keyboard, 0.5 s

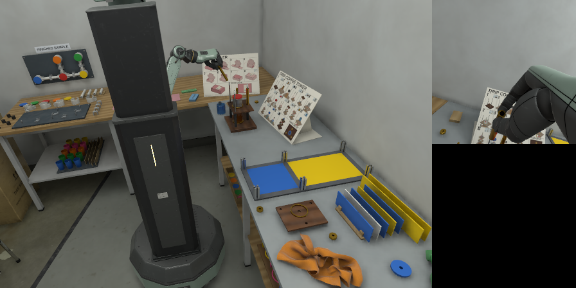R -19 527 1631, 47 80 36, 86 -51 1, 2, tips 22 40 148, 22 67 150, 8 54 76, -13 51 67. Base. Camera 885, -4 54 84, 100 7 0

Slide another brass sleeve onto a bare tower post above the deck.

> d9 f11 x2 thumb -1 0 0
